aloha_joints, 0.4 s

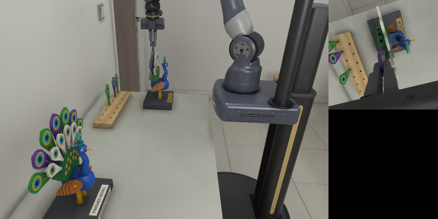R joints 29 31 80 0 68 61, 466 -225 1082, 0 0 -100, -100 0 0, 5. Torso joints 576. Base. Camera 297 1065 1392, 8 -88 -46, -100 -9 0
[0.506, 0.546, 1.404, -0.002, 1.193, 1.064, 0.05, 0.576, 0.000, 0.000, 0.000]

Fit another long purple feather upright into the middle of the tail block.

[0.505, 0.568, 1.424, -0.003, 1.153, 1.065, 0.06, 0.576, 0.000, 0.000, 0.000]
